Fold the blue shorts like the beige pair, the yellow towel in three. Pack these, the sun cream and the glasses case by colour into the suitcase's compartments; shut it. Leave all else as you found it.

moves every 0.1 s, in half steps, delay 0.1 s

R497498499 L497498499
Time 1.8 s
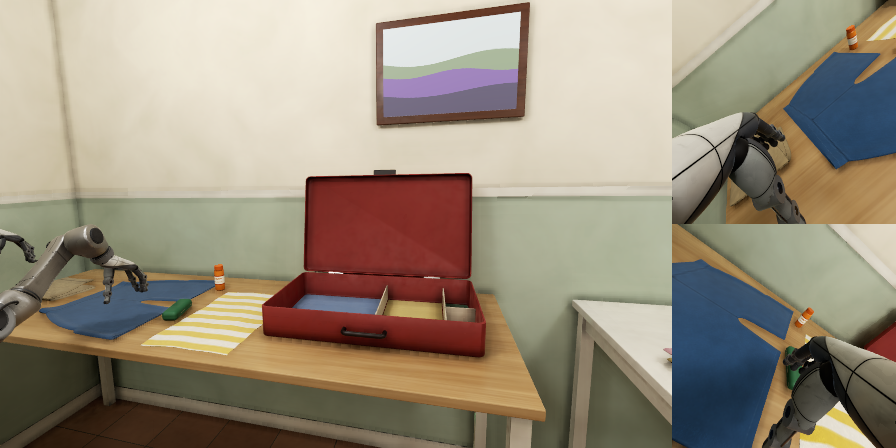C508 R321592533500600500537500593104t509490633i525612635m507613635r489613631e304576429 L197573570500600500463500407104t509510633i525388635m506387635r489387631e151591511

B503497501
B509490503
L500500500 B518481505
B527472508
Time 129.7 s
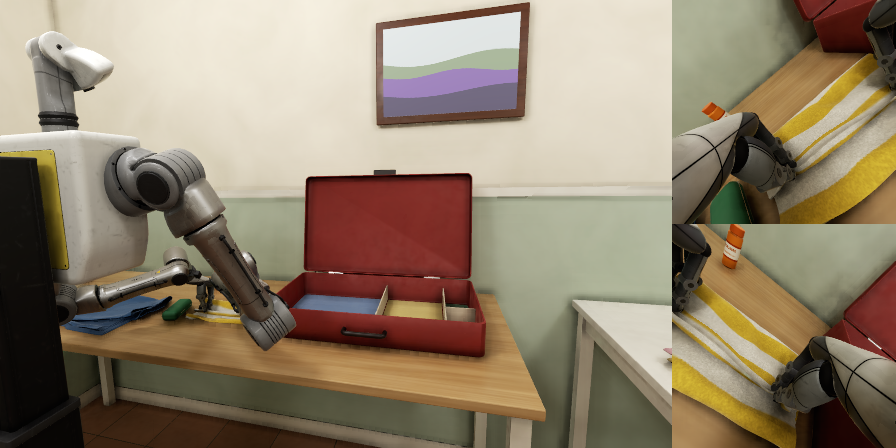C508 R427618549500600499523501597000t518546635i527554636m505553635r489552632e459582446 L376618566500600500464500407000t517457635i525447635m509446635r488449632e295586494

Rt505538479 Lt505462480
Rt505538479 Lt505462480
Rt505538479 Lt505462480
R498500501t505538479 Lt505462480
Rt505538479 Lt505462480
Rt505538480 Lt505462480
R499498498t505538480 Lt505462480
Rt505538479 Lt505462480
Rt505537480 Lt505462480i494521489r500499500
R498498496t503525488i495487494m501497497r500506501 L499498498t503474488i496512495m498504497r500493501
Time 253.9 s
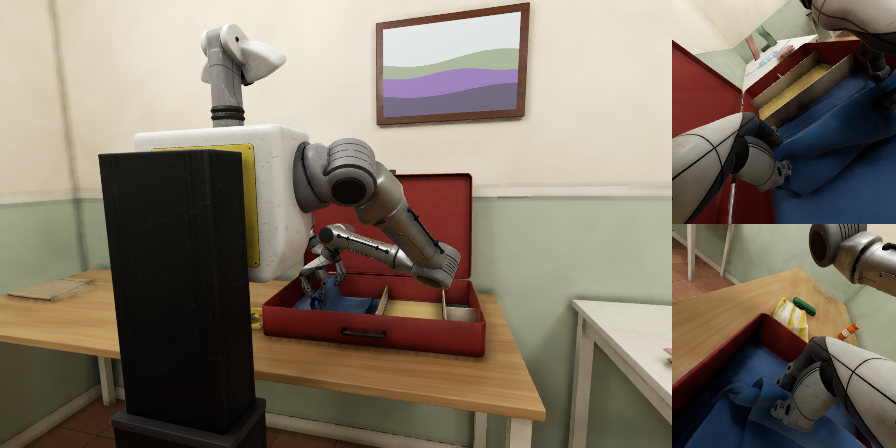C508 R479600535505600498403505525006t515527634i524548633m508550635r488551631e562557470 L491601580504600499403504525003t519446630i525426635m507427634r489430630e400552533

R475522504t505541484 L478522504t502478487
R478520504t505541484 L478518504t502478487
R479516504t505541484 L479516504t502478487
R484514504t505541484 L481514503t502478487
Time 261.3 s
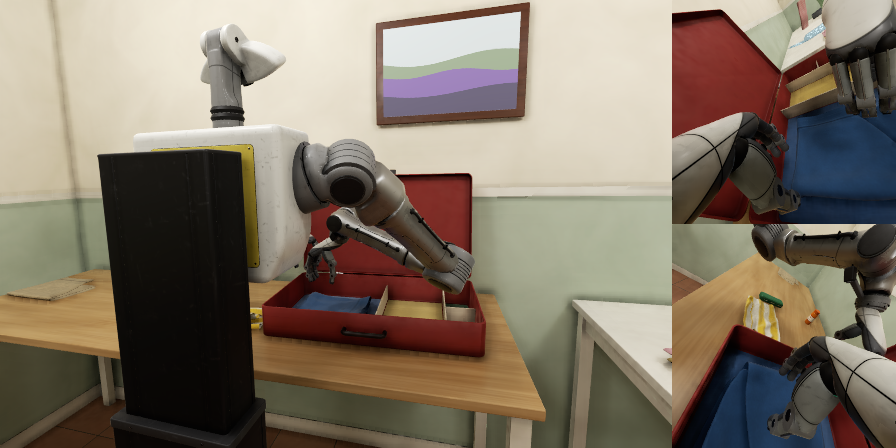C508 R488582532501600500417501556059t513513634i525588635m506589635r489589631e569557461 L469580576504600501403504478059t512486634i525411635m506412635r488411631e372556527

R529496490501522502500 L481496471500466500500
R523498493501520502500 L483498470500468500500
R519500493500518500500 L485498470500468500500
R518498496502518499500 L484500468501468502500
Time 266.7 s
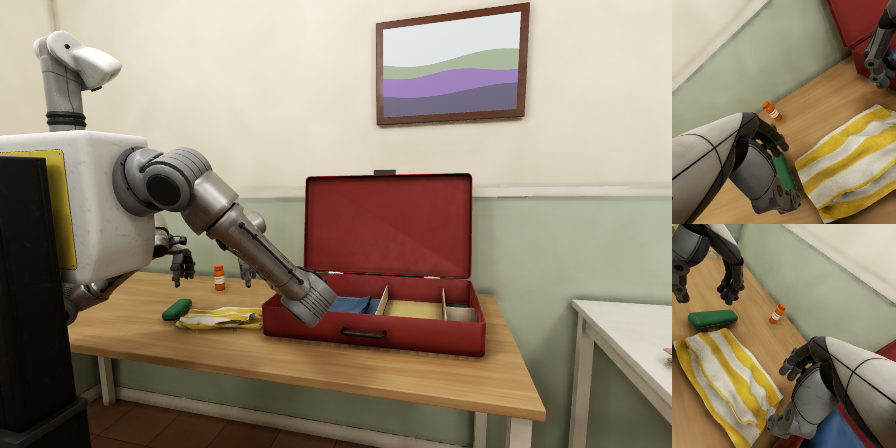C508 R423583537498600507471493595059t513513634i525588635m506589635r489589631e483569447 L368583542500600507494507400059t512486634i525411635m506412635r489411631e299586492

hold
hold
R498510496500502500500t500499500i500501500m500501500r500501500 L500510496t500501500i500499500m500499500r500499500
R495524494500504500500t499497500i500503500m500503500r500503500 L502524495t499503500i500497500m500497500r500497500
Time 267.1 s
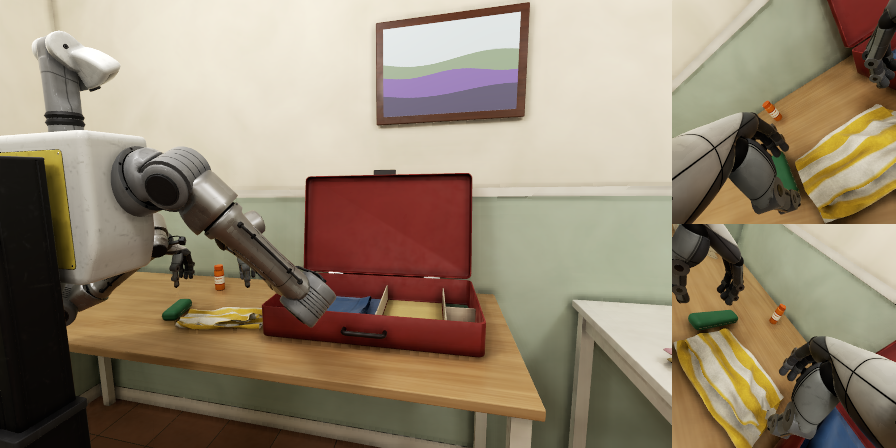C508 R423583537498600507471493595059t513513634i525588635m506589635r489589631e483569447 L368583542500600507494507400059t512486634i525411635m506412635r489411631e299586492

R492538493500506500500 L503538492
R491544491500506500500 L504544491
R491552491500508500500r500501500 L505554488
R490558489500510500500 L505558488e479506475
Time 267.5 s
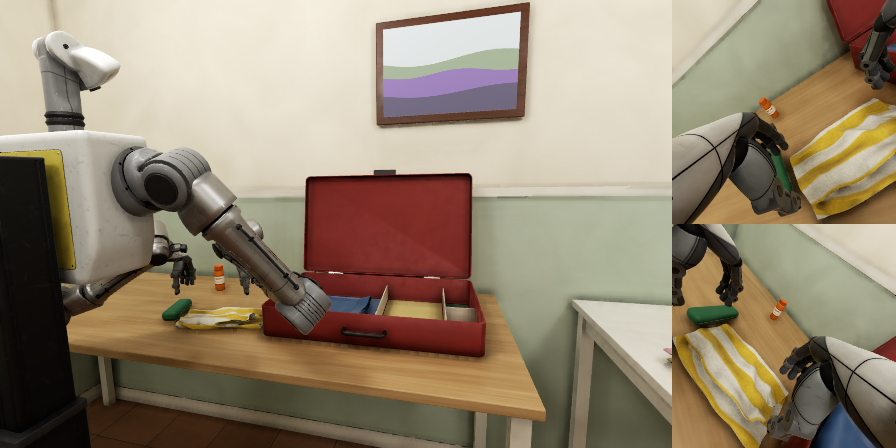C508 R422590536498600507474493596064t512511634i525591635m506592635r489592631e480572443 L369590540500600507494507400064t512489634i525409635m506409635r488408631e296588488

R490560489502510499500 L505560488e477504476
R490560489502508499500 L505560488
R491554491500508500500 L505556488
R491550491500508500500 L504550491
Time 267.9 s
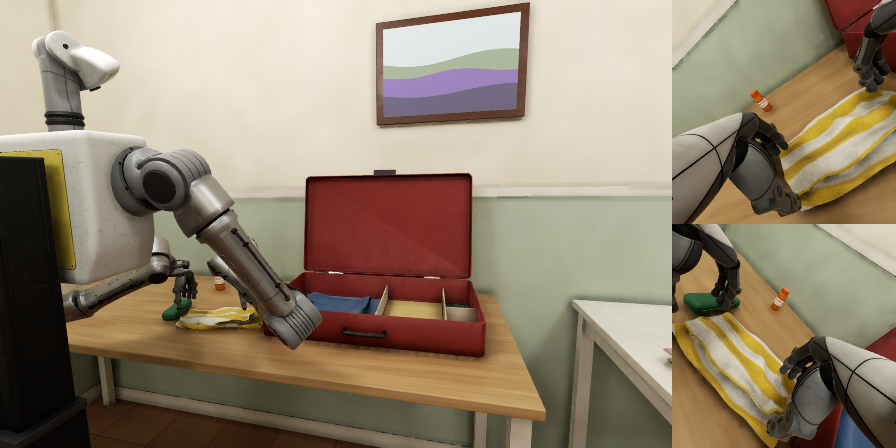C508 R420603535499600507481493598065t512510634i525591635m506592635r489592631e474578437 L370602538500600507494507400064t512489634i525409635m506409635r488408631e292589483

R494540492500506500500 L503540492
R495532494500504500500 L504530494
R496516496 L502518495
hold
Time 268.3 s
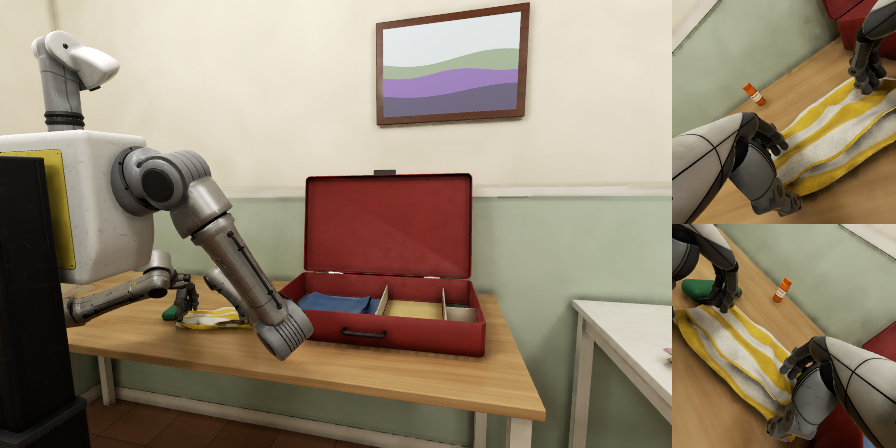C508 R419611533499600506485493599065t512510634i525591635m506592635r489592631e469581432 L371611537500600507494507400064t512489634i525409635m506409635r488408631e291589479

hold
hold
R499506498 L499504498
R499514498502502499500 L499512498
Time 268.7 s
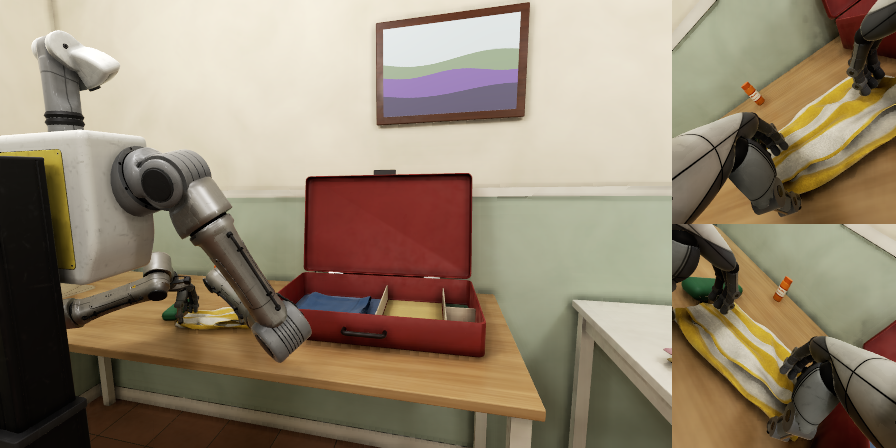C508 R419612533499600507485493599065t512510634i525591635m506592635r489592631e469581432 L372613537500600507494507400064t512489634i525409635m506409635r488408631e291590478

R497520499 L497520499e492498502
R497522499 L497524499
R498520501 L497522499
R500516500 L497518499
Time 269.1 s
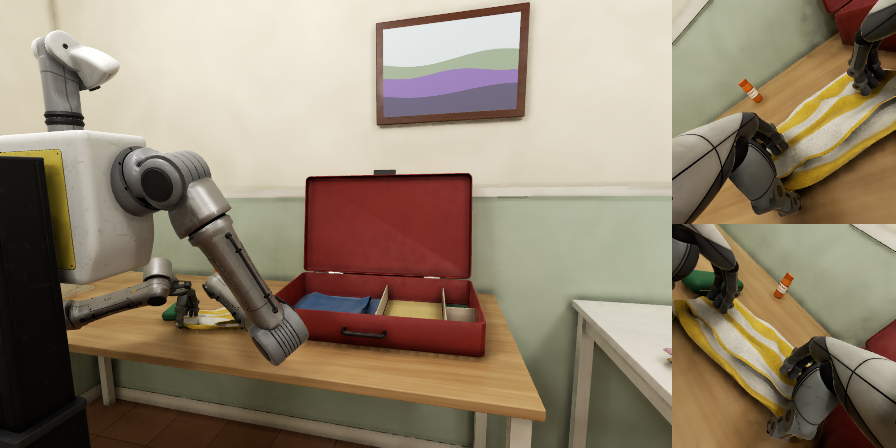C508 R419617533499600507486493599065t512510634i525591635m506592635r489592631e468582430 L371617537500600507494507400064t512489634i525409635m506409635r488408631e289589478

R499510498
hold
L500498500
hold
hold
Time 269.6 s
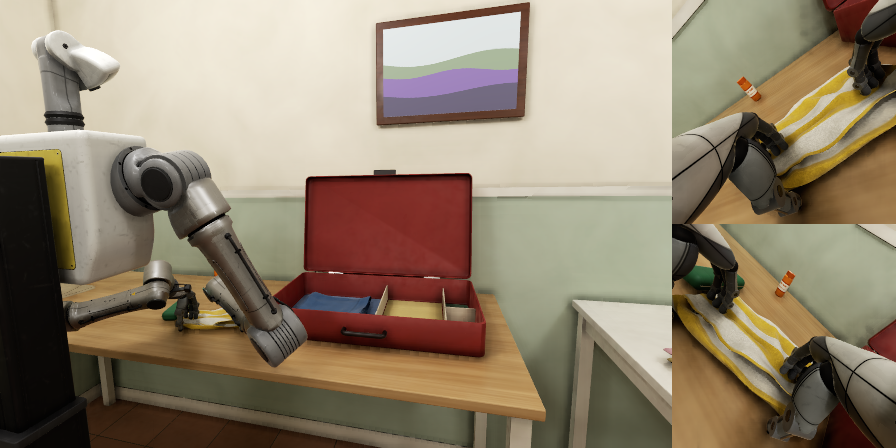C508 R419619533499600507486493599065t512510634i525591635m506592635r489592631e467583430 L371619537500600507494507400064t512489634i525409635m506409635r488408631e289590477

hold
R499500498 L499500498
R499502498 L499502498
R499504498 L499504498
R499506498 L499506498
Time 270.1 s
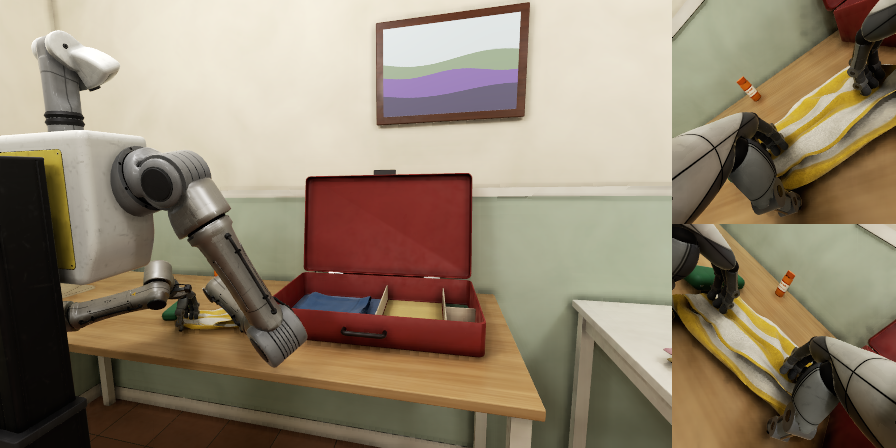C508 R419619533499600507486493599065t512510634i525591635m506592635r489592631e467583430 L371619537501600507494507400064t512489634i525409635m506409635r488408631e289590477

R499508498 L499508498
hold
R500506500 L500506500500500500500t500501500
Rt500499500
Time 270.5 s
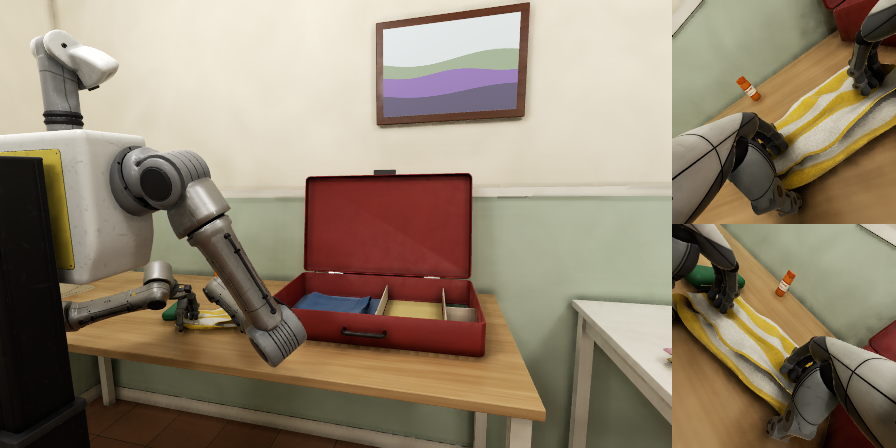C508 R419619533499600507486493599065t512511634i525591635m506592635r489592631e467583430 L371619537501600507493507400064t512489634i525409635m506409635r488408631e289589477

R499506498502500499500
R499506498 Lt500501500
hold
hold
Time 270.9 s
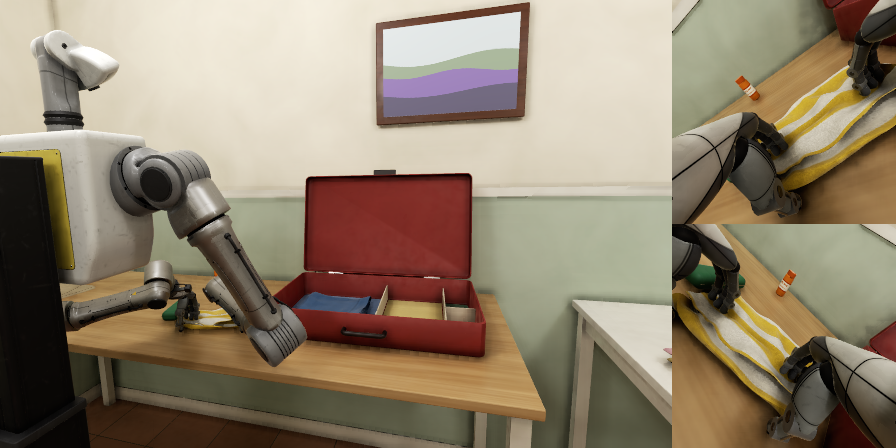C508 R419620533500600507486493599065t512510634i525591635m506592635r489592631e467583430 L371619537501600506493506400065t512490634i525409635m506409635r488408631e289590477

Rt501504500i500496500m500497500r500497500 Lt501497500i500503500m500503500r500504500
Rt501506500i500495500m500495500r500495500 Lt501495500i500505500m500505500r500505500
Ri500495500m500495500r500495500 Li500505500m500505500r500505500
R499504498i500495500m500495500r500495500 L499504498t501495500i500505500m500505500r500505500
Ri500495500m500495500r500495500 Lt501495500i500505500m500505500r500505500
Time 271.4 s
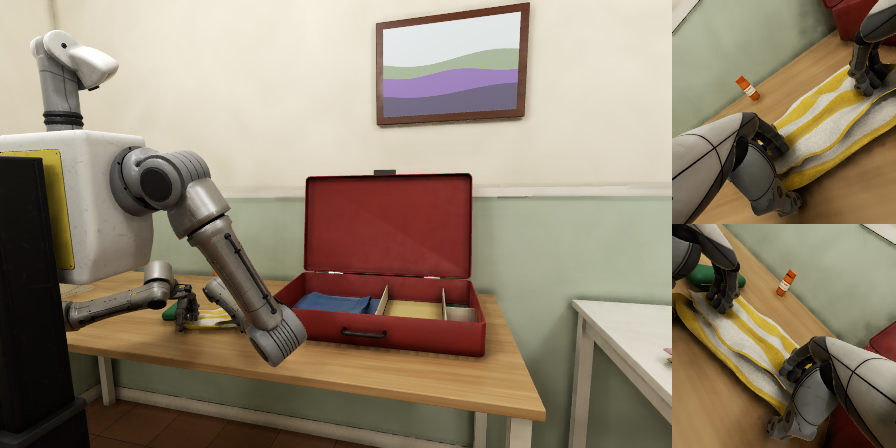C508 R419620533500600507486493599060t512511634i525587635m506587635r489588631e467583430 L371619537501600506493506400060t512489634i525413635m506413635r489413631e289590477

Rt501506501i500495500m500495500r500495500 Lt501495500i500505500m500505500r500505500
R500504500i500495500m500495500r500495500 Li500505500m500505500r500505500
Ri500495500m500495500r500495500 Lt501494500i500505500m500505500r500505500
Ri500495500m500495500r500495500 Li500505500m500505500r500505500
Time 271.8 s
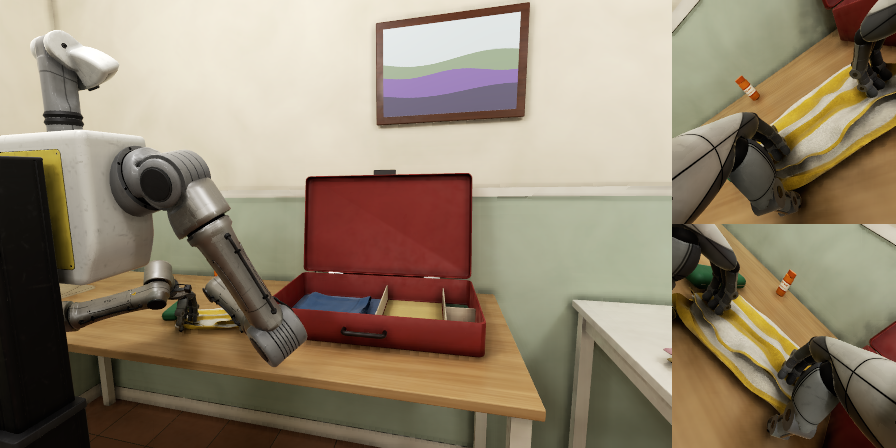C508 R419619533500600507486493599053t512512634i525580635m506581635r489582631e467583430 L371619537501600506493506400053t512488634i525419635m506419635r489419631e289590477

Ri500495500m500495500r500495500 Lt501494500i500505500m500505500r500505500
Rt501506500i500495500m500495500r500495500 Lt501494500i500505500m500505500r500505500
Rt501507500i500495500m500495500r500495500 Lt501493500i500505500m500505500r500505500
Ri500495500m500495500r500495500 Li500505500m500505500r500505500
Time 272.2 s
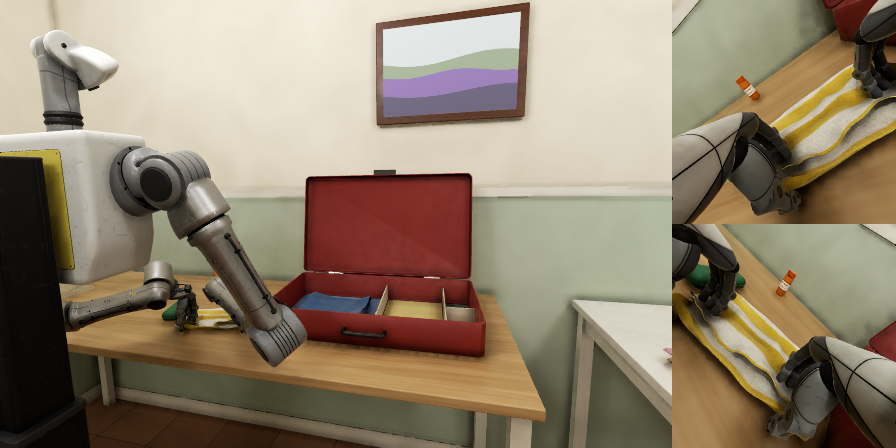C508 R419619533500600507486493599046t512512634i525573635m506574635r489574631e467583430 L371619537501600506493506400044t512487634i525426636m506426635r489426631e289590477

Ri500495500m500495500r500495500 Lt501493500i500505500m500505500r500505500
Rt501508500i500495500m500495500r500495500 Lt501493500i500505500m500505500r500505500
Rt501509500i500495500m500495500r500495500 L498506501t501493500i500505500m500505500r500505500
Ri500495500m500494500r500495500 Lt501492500i500506500m500505500r500505500
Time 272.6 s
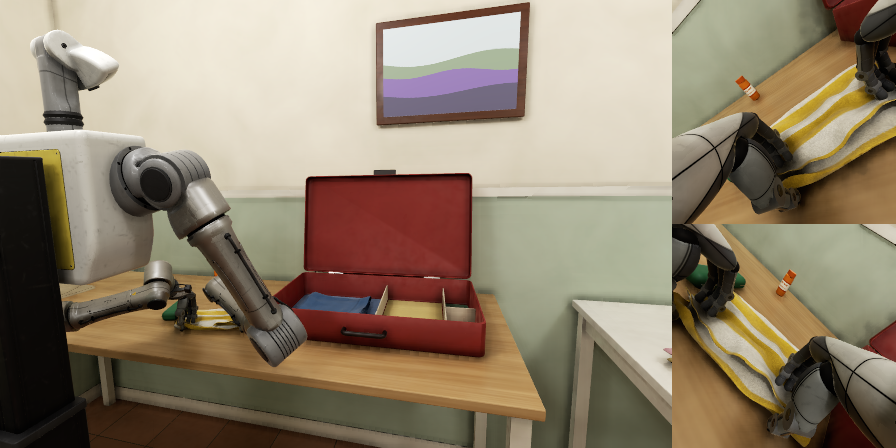C508 R419619533499600507486493599040t512513634i525568635m506569636r489569631e467583430 L371619537501600506493506400036t513484634i525432636m506432635r489431631e289590477

Rt502510500i500495500m500494500r500495500 Lt501492500i500506500m500505500r500505500
Rt502510500i500495500m500494500r500495500 Lt501491500i500506500m500505500r500505500
Rt502511500i500495500m500494500r500495500 L498504501t502491500i500506500m500505500r500505500
Rt502511500i500494500m500494500r500495500 Lt502490500i500506500m500506500r500506500
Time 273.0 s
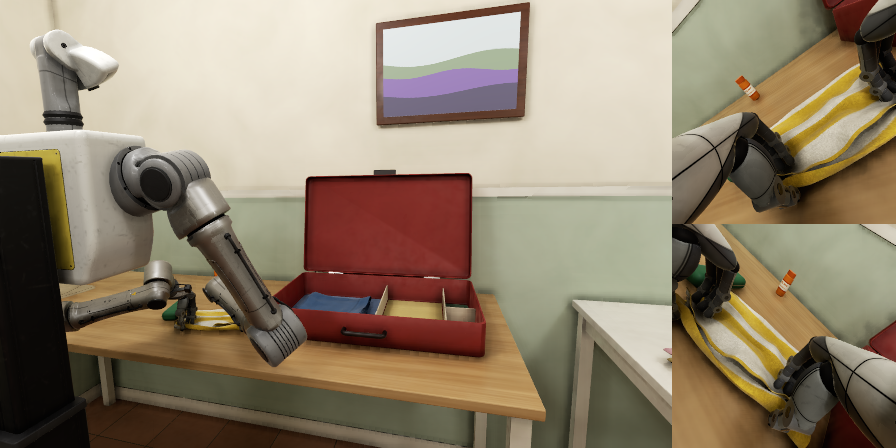C508 R419619533499600507486493599028t513518635i525561636m506563636r489562631e467583430 L371619537501600506493506400028t513482634i525439636m506438636r489438632e289590477

Rt502512499i500494500m500494499r500495500 Lt502490500i500507500m500506500r500506500
Rt502512499i500494499m500493499r500494500 Lt502490500i500507499m500506500r500506500
Rt502511499i500494498m500494499r500494500 Lt502489499m500506499r500506500
Ri500496499m500495500 Lt502488499m500505499
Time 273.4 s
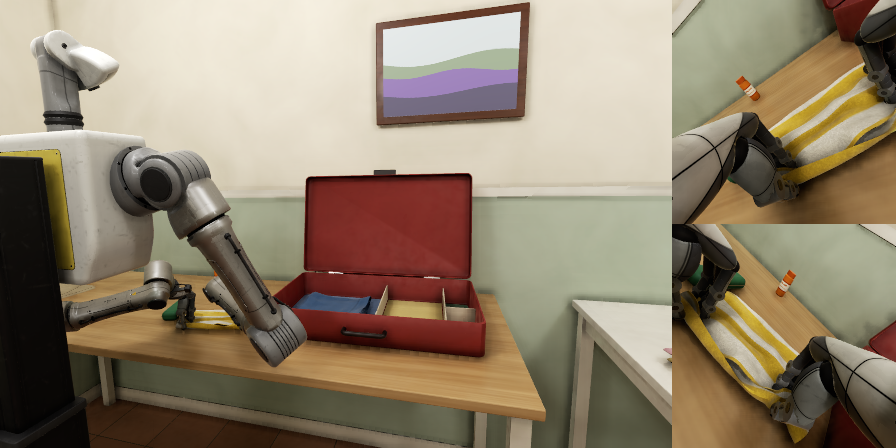C508 R419619533499600507486493599010t515528635i525553635m506555636r489555632e467583430 L371619537501600506493506400013t514476635i525447635m506444636r489446632e289590477

Rt501508500 Lt502486497i499503499m500504498
Rt501509500m500499500 Lt503472492i497511495m500507496
R499506498t502518495i498494497m500494497 Lt505461485i494519491m499511494
Rt504533488i495486494m499490495 L497504499t505461483i494520490m499512494
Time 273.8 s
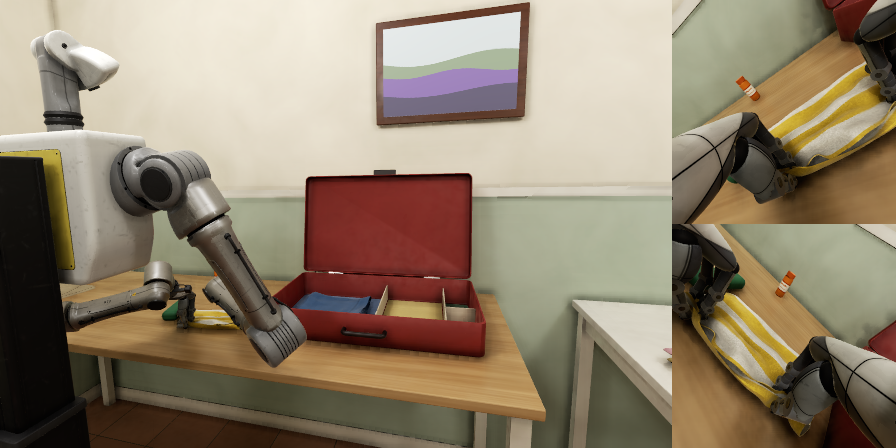C508 R419619533499600508486492599004t515532636i525551635m506553636r489552632e467583430 L372620537501600507493507400003t516468634i525449635m507447635r489449632e289590477

Rt506542480i494481490m499487493 Lt505462483i493519490
Rt505540481 Lt505462483m500512494
R500506500t505539481i492484491 L496508500t505462483
Rt505538482i493481490 Lt505462483
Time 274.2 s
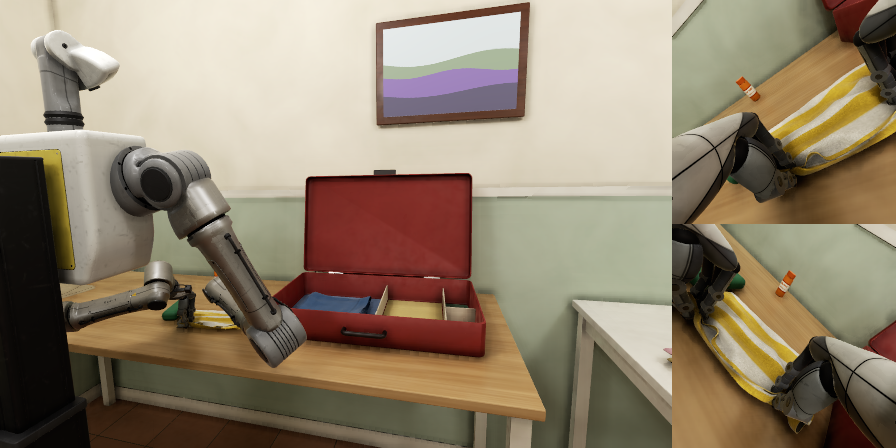C508 R418620533499600508486492599000t516538634i525550634m504549634r489552631e467583430 L372619537501600507493507400000t516466634i525450634m504448635r489449632e289590477

R502506499t505538482 L497506499t505461483
Rt505538482 Lt505461482
R502508499t505538482 Lt505461482
Rt505538482 L497508499t505461482
Rt505538482 Lt505461483
R502506499t505538482 Lt505461483
Rt505538482 Lt505461482
Rt505538481 L497506499t505461482
Rt505538481 Lt505461482
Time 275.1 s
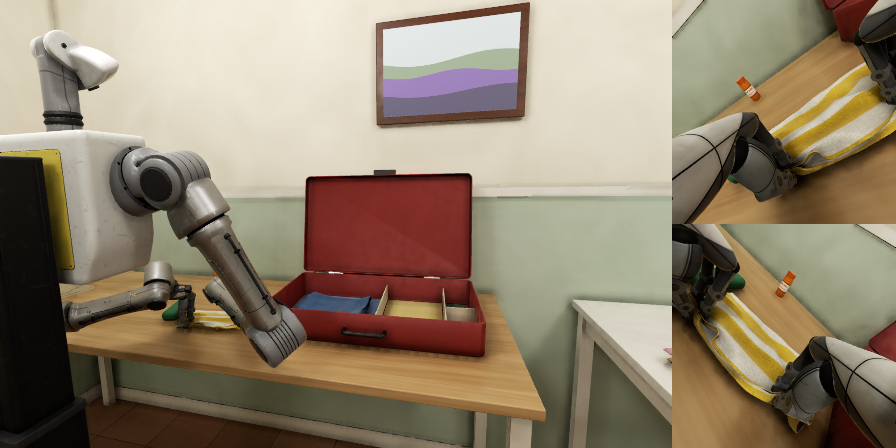C508 R418620533499600508486492599000t517538634i525551635m504549634r489551631e467583430 L372619537501600507493507400000t516465634i525450634m508448635r489449632e289590477

Rt505538481 Lt505461482
R502508499t505538481 Lt505461482
Rt505538481 Lt505461482
Rt505538481 Lt505461483
R502506499t505538481 L498508501t505461483
Rt505538481 Lt505461482
Rt505538481 Lt505461482
Rt505538481 L497506499t505461482
R500508500t505538481 Lt505461482
Rt505538481 Lt505461482
Rt505538481 Lt505461482
R502506499t505538481 Lt505461482
Rt505538481 Lt505461482
Rt505538481 Lt505461482
Rt505538481 Lt505461482
Rt505538481 Lt505461482
Rt505538481 Lt505461482
Rt505538481 Lt505461482
Rt505538481 Lt505461482
R502502499t505538481 L498500501t505461482
R502494499t505538481 L496492502t505461482
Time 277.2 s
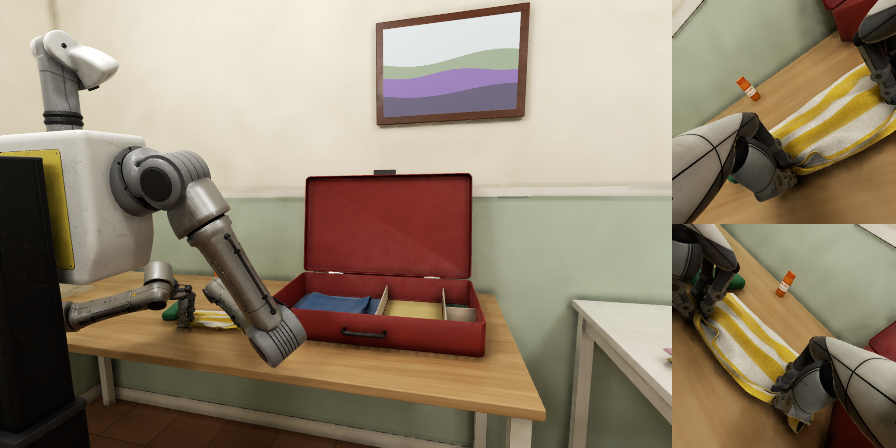C508 R418620533499600508486492599000t517538634i525551635m504549634r489551631e467583430 L372619537501600507493507400000t516465634i525450634m508448635r489449632e289590477

R501482502t505538481 L496480502t505461483
R501468502t505538482 L497470504t505461482
R500458504t505538482 L499460503t505461482
R501456506t505538482 L498456505t505461482
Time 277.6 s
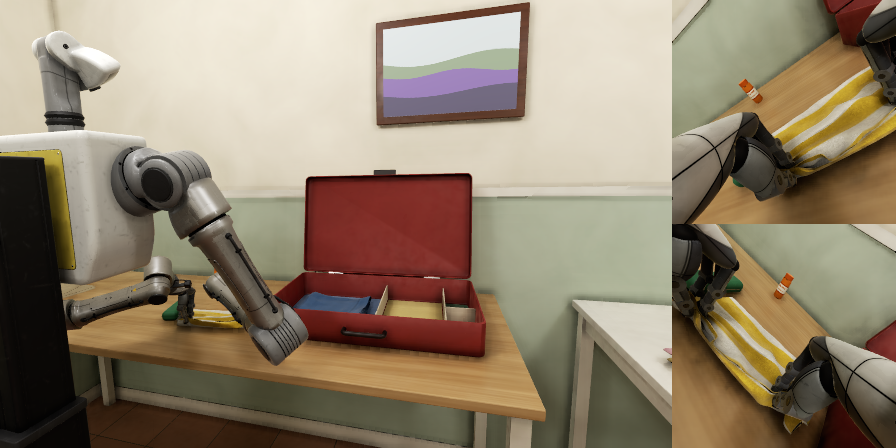C508 R419615534499600507486493599000t517539634i525551635m504549634r489551631e467583431 L371615538501600507493507400000t516465634i525449635m509448636r489448632e290590478

R501454511t505538481 L498454510t505461482e510496524
R502454513t505537481 L500454513t505461482e511494530
R502452517t505537481 L500454518t505461482
R501456520t505537481 L500456518503500501500t505461482
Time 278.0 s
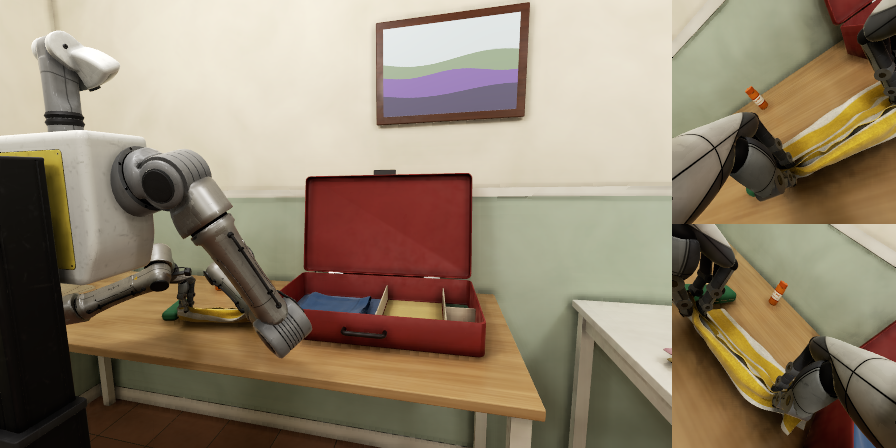C508 R419606537499600508486492599000t517539634i525551635m504549634r489551631e469581436 L371606540501600507494507400000t516465634i525449635m509448636r489448632e292589482

R502458521503500501500t505537481 L499460521t505461482
R501464520t505537481 L499464521504500500500t505461482
R500470518503500501500t505537481 L501468520t505461482
R499476516503500501500t505537481 L499474516503500501500t505461482
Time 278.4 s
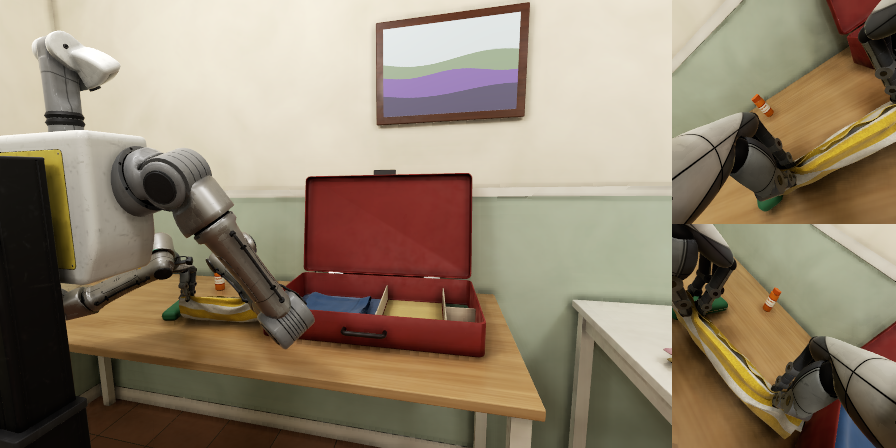C508 R420598541499600509486491599000t517539634i525551635m504549634r489551631e470579442 L371598545501600509493509401000t516465634i525449635m509448636r489448632e295588487

R499482512t505537481 L499484512503500501500t505461482
R500490504502500499500t505537481 Lt505461482
Rt505537481 Lt505461482
Rt505537481 L498498496t505461482
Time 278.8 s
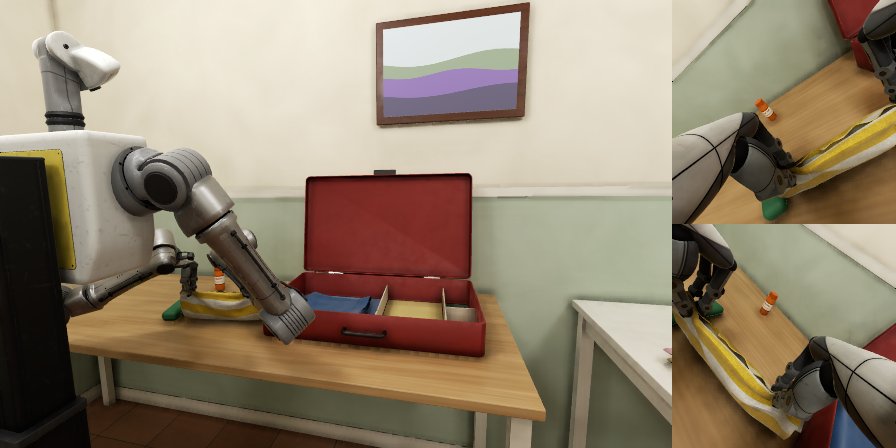C508 R420596543499599510486490599000t517539634i525551635m504549634r489551631e470578445 L372595547500599510493510401000t516465634i525449635m509448636r489448632e296587489

Rt505537481 Lt505461482
Rt505537481 Lt505461482
Rt505537481 Lt505461482
Rt505537481 Lt505461482
R499496498t505537481 L497496499t505461482
R498486501t505537481 L498486501t505461482
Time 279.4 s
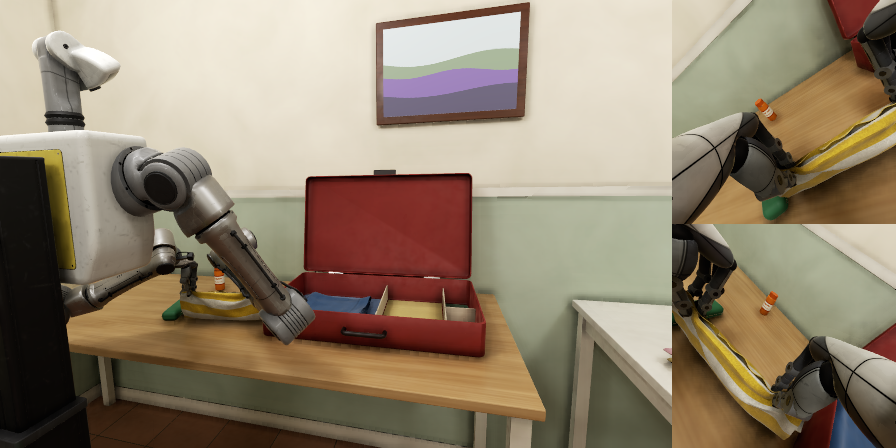C508 R420596543499599510486490598000t517539634i525551635m504549634r489551631e470578445 L372595547500599510493510401000t516465634i525449635m509448636r489448632e296587489

R500476504503500501500t505537481 L500476504502500499500t505461482
R499468507503502501500t505537481 L501470506502502499500t505461482
R499466507503502501500t505537481 L500468509503504501500t505461482e504490525
R499462507503504501500t505537481 L501464511504504500500t505461482e504488530
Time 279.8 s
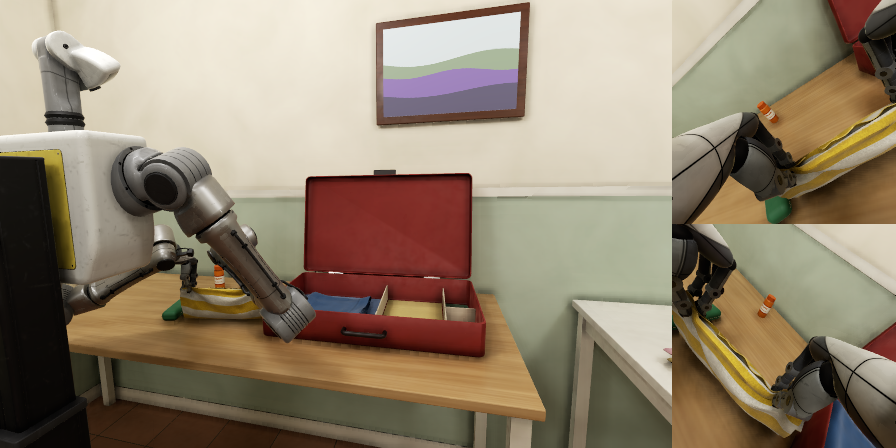C508 R420592544498599511487489598000t517539634i525551635m504549634r489551631e471578447 L372591548501599511493511401000t516465634i525449635m509448636r489448632e297587491

R498462505503504501500t505537481 L500462513504504500500t505461482
R499462503504506498500t505537481 L501462515504506498500t505461482
R498464501504508498500t505537481 L501464520504508498500t505461482
R499466498504512500500t505537481 L503466523504512498500t505461482
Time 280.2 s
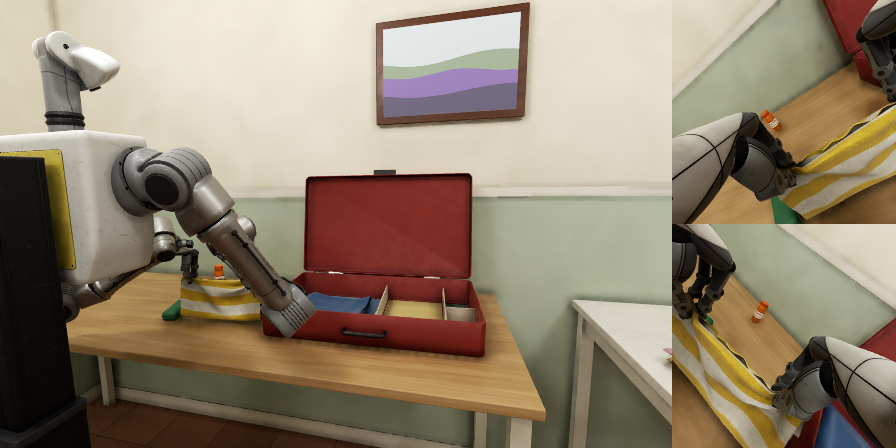C508 R420584546499599513489487599000t517539634i525551635m504549634r489551631e470576451 L372584551501599514490514401000t516465634i525449635m509448636r489448632e298584496

R497466499504516500500t505537481 L505468529504516500500t505461482
R497468499504522498500t505537481 L504468531504520500500t505461482
R497472499502524499500t505537481e477502525 L504472536504524498500t505461482
R496476497502526499500t505537481 L506476535502526499500t505461482
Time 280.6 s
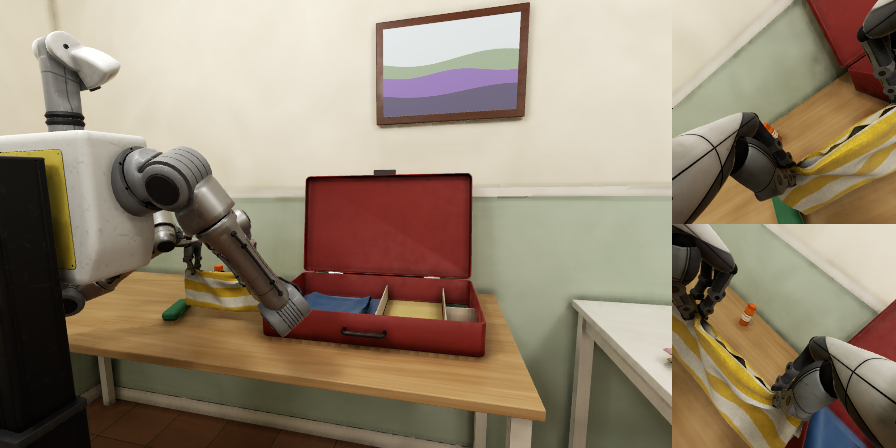C508 R420578546500599516501484599000t517539634i525551635m504549634r489551631e466577454 L373578557503599516479516404000t516465634i525449635m509448636r489448632e297581503

R496482497502524499500t505537481 L508480534502524499500t505461482
R496488497502522499500t505537481 L509486531502524499500t505461482
R496492497500522500500t505537481 L508492530502522499500t505461482
R496494497500520500500t505537481 L509494527502520499500t505461482e479478526
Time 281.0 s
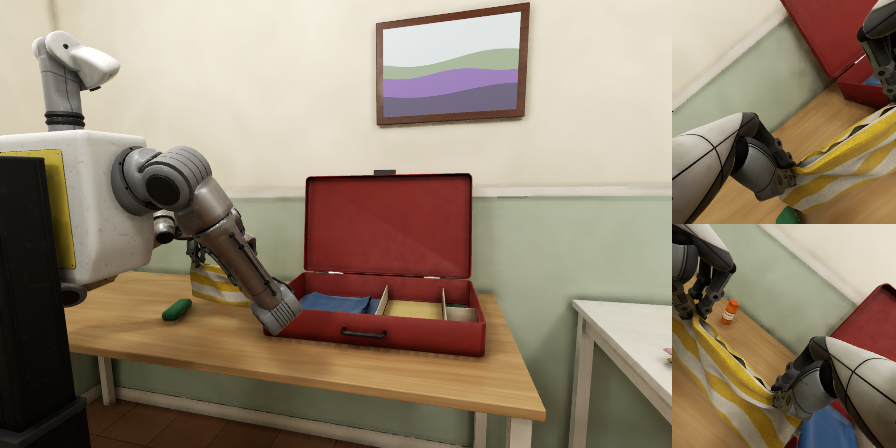C508 R420574546503598517517483597000t517539634i526551635m504549634r489551631e461578458 L375574565506599516463517409000t516465634i525449635m509448636r489448632e293576509

R496494497500518500500t505537481 L508494525501518497500t505461482
R494496496500518500500t505537481 L507494523499518498500t505461482
R494496496499516498500t505537481 L508496521499516498500t505461482
R496498496499514498500t505537481 L508498516500514500500t505461482
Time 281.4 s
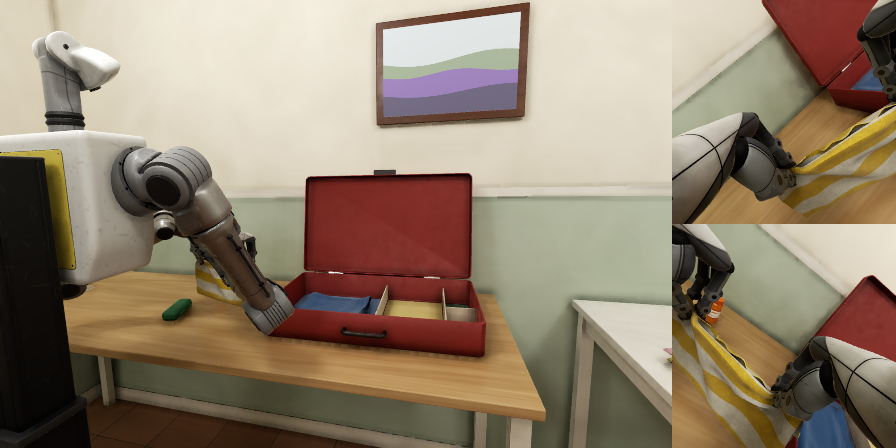C508 R419573546505598517531483594000t517539634i526552635m504549634r489551631e455580461 L377573570508599515451517415000t516465634i525449635m509448636r489448632e290572514

R497498495499512498500t505537481 L507496514502512499500t505461482
R496498496500512500500t505537481 L506496513502510499500t505461482
R496498497500508500500t505537481 L504498509502508499500t505461482
R499498498t505537481 Lt505461482
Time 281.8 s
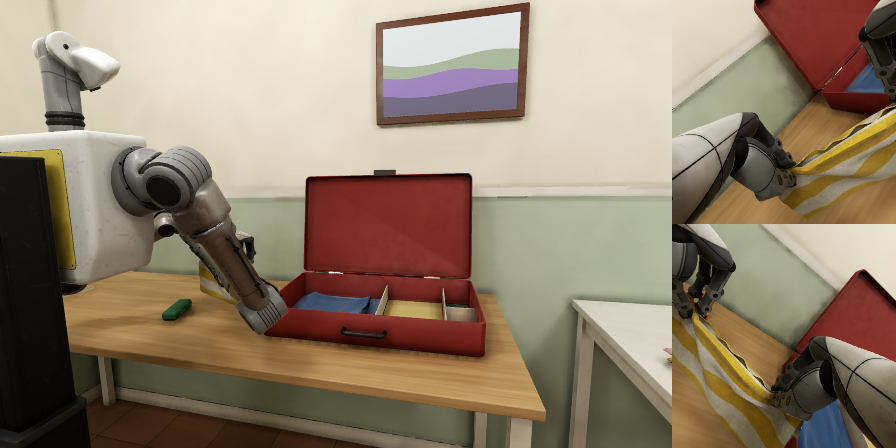C508 R418573546507599516539483590000t517539634i526552635m504549634r489551631e451580462 L379573574510598514443517420000t516465634i525449635m509448636r489448632e288570516

Rt505537481 L501498497500502500500t505461482
Rt505537481 Lt505461482
Rt505537481 L501498497t505461482
Rt505537481 Lt505461482
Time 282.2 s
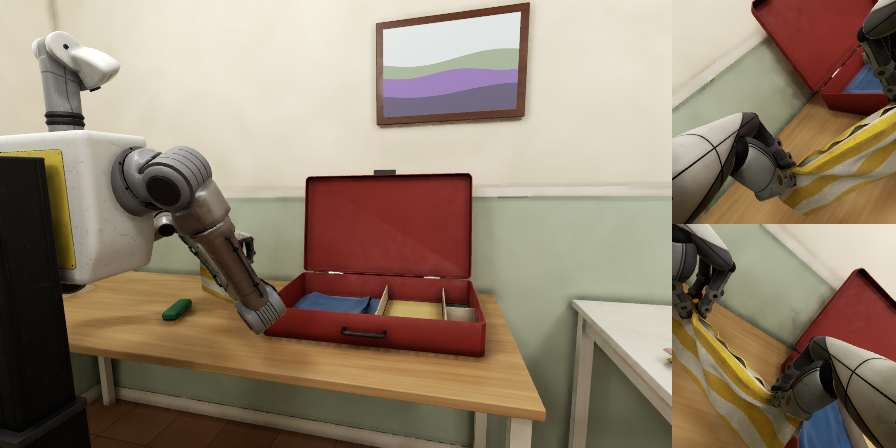C508 R418573546507599515541483590000t517539634i526552635m504549634r489551631e451580463 L379573574510598514441517421000t516465634i525449635m509448636r489448632e288569517

R501490497t505537481e504490503 L501492497t505461482e500492500
R501476497t505537481e504476503 L501476497t505461482e500478500
R499458498t505537481e502460504 L501458497t505461482e501462502
R499446498t505537481e499452507 L499446498t505461482e502452504
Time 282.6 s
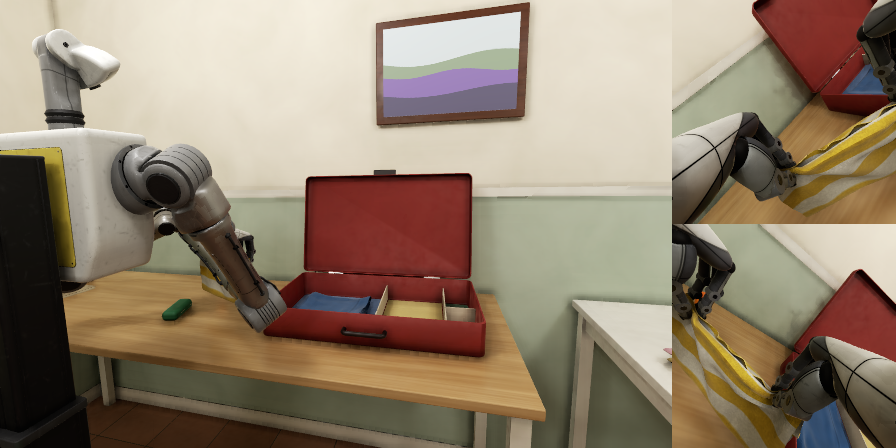C508 R418572546507599515541483590000t517539634i526552635m504549634r489551631e451578463 L379572574510598514441517421000t516465634i525449635m509448636r489448632e288568517

R500444496t505537481e499450507 L498444496t505461482e501450506
R501450497t505537481e500454504 L499448498t505461482e500452504
R501454497t505537481e501456502 L501454497t505461482e501456502
R499462498t505537481e501458497 L501462497t505461482e501458497
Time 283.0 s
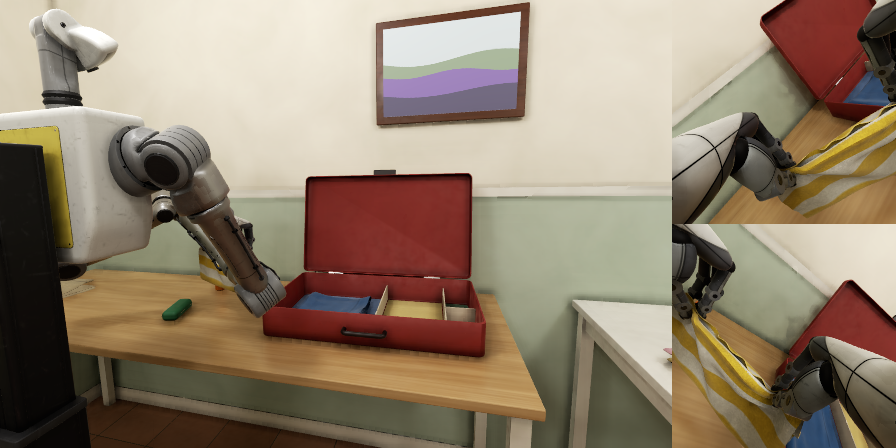C508 R418560545507599515540483590000t517539634i526552635m504549634r489551631e451569464 L379560574510598514441517421000t516465634i525449635m509448636r489448632e288558518

R499476498t505537481e504468494 L501476497t505461482e499470494
R501492497t505537481 Lt505461482e498486496
Rt505537481 Lt505461482
Rt505537481 Lt505461482
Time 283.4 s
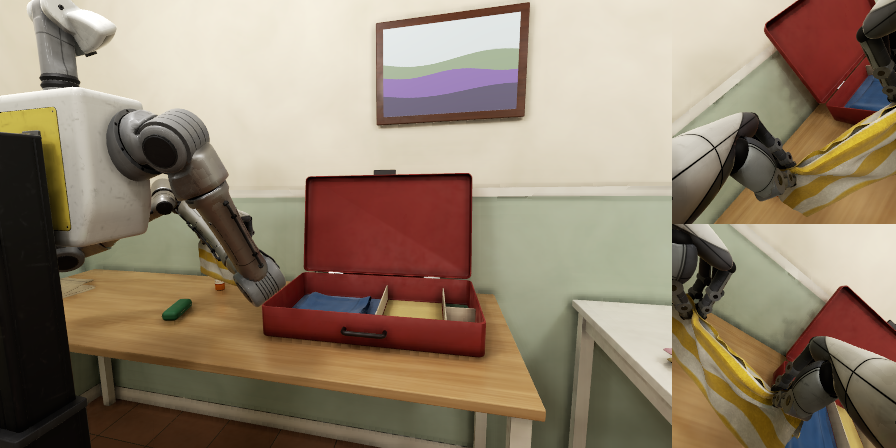C508 R418555546507599515540483590000t517539634i526552635m504549634r489551631e451562463 L379555574510599514441517421000t516465634i525449635m509448636r489448632e288552517

Rt505537481 Lt505461482
Rt505537481 Lt505461482
Rt505537481 Lt505461482
Rt505537481 Lt505461482
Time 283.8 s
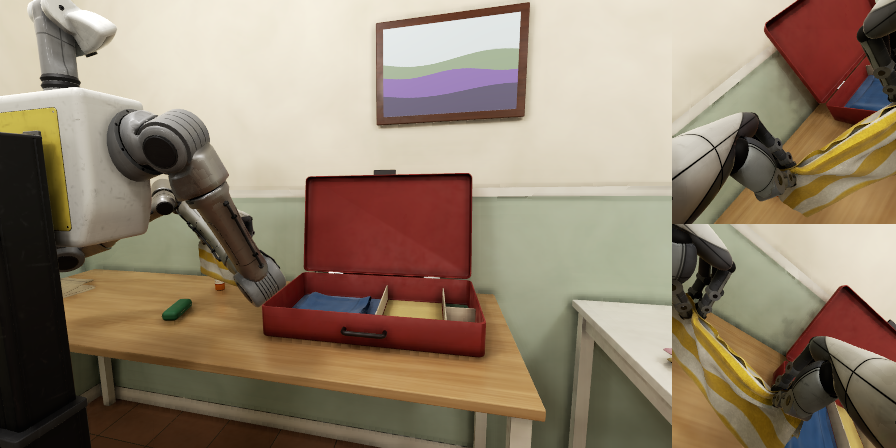C508 R418556546507599515540483590000t517539634i526552635m504549634r489551631e451562463 L379555574510598514441517421000t516465634i525449635m509448636r489448632e288552517

Rt505537481 Lt505461482 B500500499
Rt505537481 Lt505461482 B503496493
Rt505537481 Lt505461482 B507490482
Rt505537481 L505500497500500500500t505461482 B512483469
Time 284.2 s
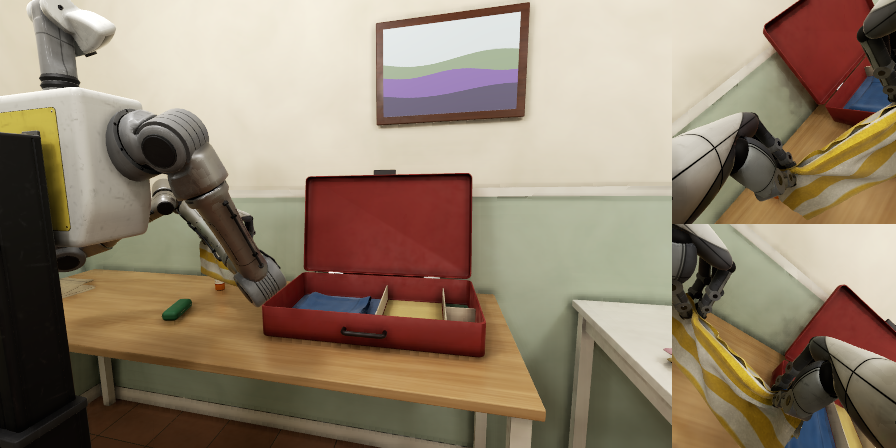C508 R420555545508598515542483589000t517539634i526552635m504549634r489551631e452562463 L382555574511598514441518422000t516465634i525449635m509448636r489448632e289552518

Rt505537481 L511500499t505461482 B516476456
Rt505537481 Lt505461482 B520470446
Rt505537481 Lt505461482 B523464437
Rt505537481 Lt505461482 B525460429
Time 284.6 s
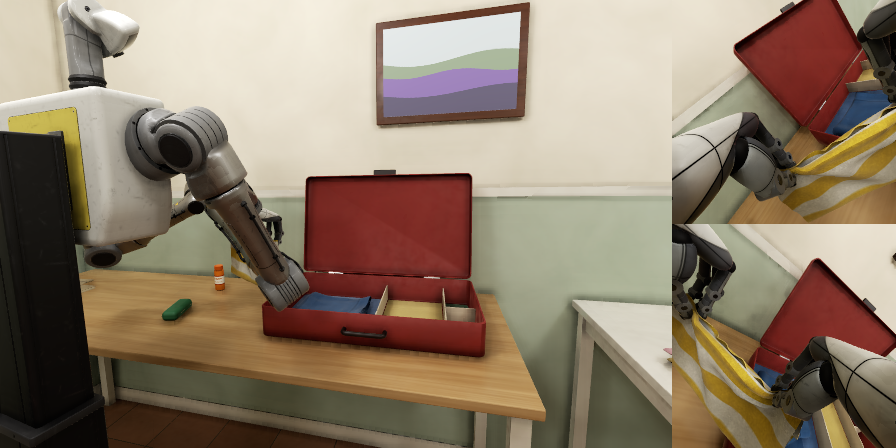C508 R449556540510599514553483583000t517540634i526552635m504549634r489551631e467562455 L415556574513598512431517430000t516465634i525449635m509448636r489448632e312552528

Rt505537481 Lt505461482 B527457423
Rt505537481 Lt505461482 B528455419
R500498496t505537481 Lt505461482 B529453417
Rt505537481 Lt505461482 B528454419
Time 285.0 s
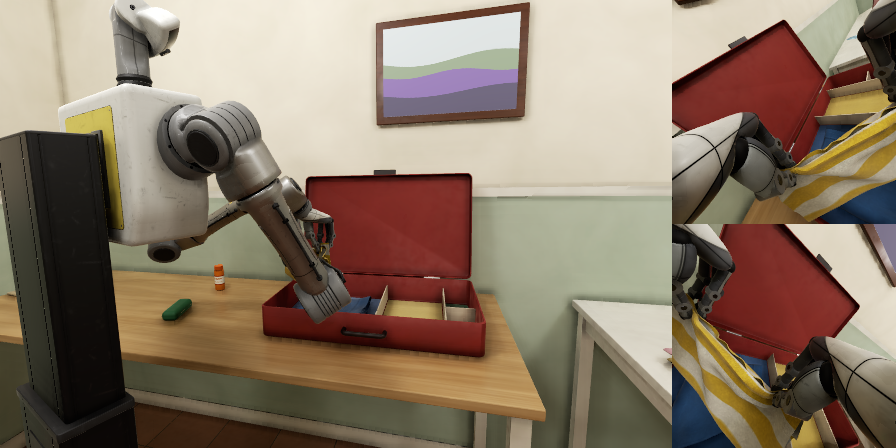C508 R493556522512599512570483569000t517540634i526552635m504549634r489551631e492562436 L467556563515598509417517447000t516465634i525449635m509448636r489448632e355552541

Rt505537481 Lt505461482 B527456422
Rt505537481 Lt505461482 B526459427
Rt505537481 Lt505461482 B524463434
Rt505537482 Lt505461482 B520469444
